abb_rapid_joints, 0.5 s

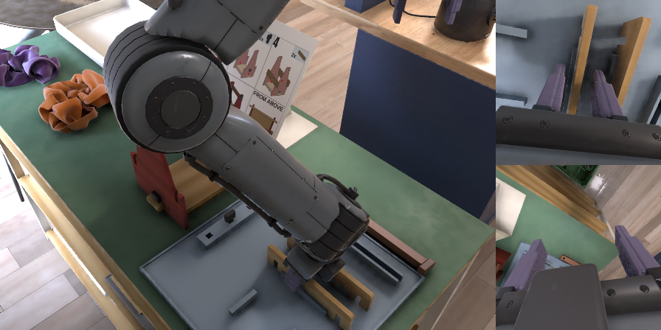R joints 24 -10 -45 81 35 -108 12, 461 58 1182, 0 0 -100, 0 -100 0, 94. L joints -36 44 -55 96 32 -43 -91, 18 300 908, 17 17 -97, 71 -70 0, 36. Torso joints 771. Base. Camera -437 374 1628, 71 3 -70, 4 -100 0
T_ROB_R: MoveAbsJ [24.4,-10.4,-45.3,80.6,34.6,-108.2,12.1], vmax, fine, tool0;
T_ROB_R: g_MoveTo 94.0;
T_ROB_L: MoveAbsJ [-36.4,43.6,-55.1,96.3,32.0,-42.9,-91.1], vmax, fine, tool0;
T_ROB_L: g_MoveTo 35.8;
Set_torso [771.4];
Set_base [0.0,0.0,0.0];

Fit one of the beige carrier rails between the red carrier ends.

T_ROB_L: MoveAbsJ [-36.4,43.7,-55.1,96.5,32.1,-43.0,-91.1], vmax, fine, tool0;
T_ROB_L: g_MoveTo 0.8;
Set_base [0.1,-0.1,0.0];
